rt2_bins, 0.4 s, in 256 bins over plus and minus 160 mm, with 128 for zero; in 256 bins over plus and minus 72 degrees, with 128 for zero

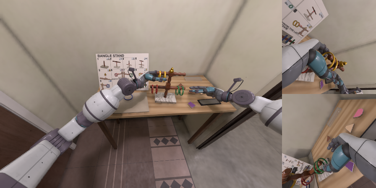R 756 -328 107, 24 95 -21, 79 -32 -52, 67, tips 21 14 154, 34 102 155, 9 102 154. L 762 -98 206, 2 -100 3, -96 -1 26, 79, tips 21 -8 154, 34 -107 155, 9 -107 154. Base. Camera 230 6 554, 72 5 -70, 7 -100 0

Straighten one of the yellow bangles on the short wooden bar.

0 128 128 128 128 128 128 110 128 128 128 128 128 128 128 128 128 127 128 128 128 128 128 118 128 124 128 128 133 128 128 133 128 128 128 128
